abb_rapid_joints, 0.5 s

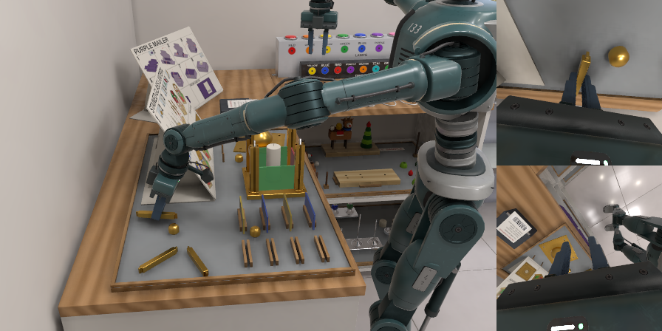R joints 122 71 -108 115 -76 97 -46, 382 -326 284, 0 0 -100, -100 1 0, 32. L joints 84 31 -116 47 -83 47 27, 665 342 39, 34 5 -94, -15 99 0, 11. Torso joints 489. Base. Camera 206 1215 665, 23 -86 -46, -97 -25 -1
T_ROB_R: MoveAbsJ [122.0,71.3,-107.9,115.4,-75.5,96.9,-46.2], vmax, fine, tool0;
T_ROB_R: g_MoveTo 31.7;
T_ROB_L: MoveAbsJ [83.7,31.2,-116.0,46.6,-82.6,46.7,27.0], vmax, fine, tool0;
T_ROB_L: g_MoveTo 10.7;
Set_torso [488.5];
Set_base [0.0,0.0,0.0];

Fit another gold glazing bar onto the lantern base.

T_ROB_L: MoveAbsJ [91.3,34.8,-115.8,53.7,-83.7,52.6,29.4], vmax, fine, tool0;
T_ROB_L: g_MoveTo 0.0;
Set_base [0.0,0.1,0.0];
